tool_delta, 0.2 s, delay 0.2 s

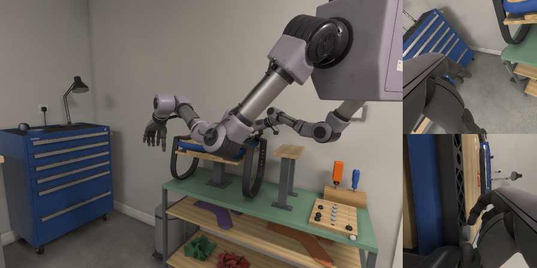R 326 246 1377, -9 71 70, -99 -11 -1, 16, tips 15 24 108, 23 67 109, 5 43 72, -11 40 64, -27 38 58. L -183 226 960, 0 100 0, 49 0 -87, 96, tips 15 12 123, 26 -105 124, 5 -106 125, -16 -106 122, -40 -102 103. Base. Camera 1263, 0 17 99, 100 -2 0

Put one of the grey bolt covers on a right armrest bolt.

R490501489501499499499t501500500i500500500m500500500r500500500l500500500 B500500500
